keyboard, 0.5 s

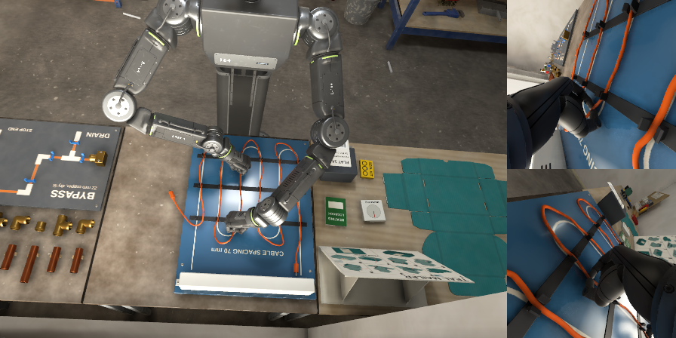R 47 1118 566, 0 99 -16, 100 0 -3, 0, tips 15 31 90, 16 44 92, 6 38 53, -9 36 47, -18 35 43. L 27 1117 340, -16 93 -34, 91 1 -41, 0, tips 15 -30 90, 16 -43 92, 6 -38 52, -8 -36 47, -18 -35 42. Base. Camera 1137, 8 89 46, 100 -9 0

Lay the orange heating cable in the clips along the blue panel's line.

L> a6 r6 w4 k1 e13 j1 index 0 -1 0
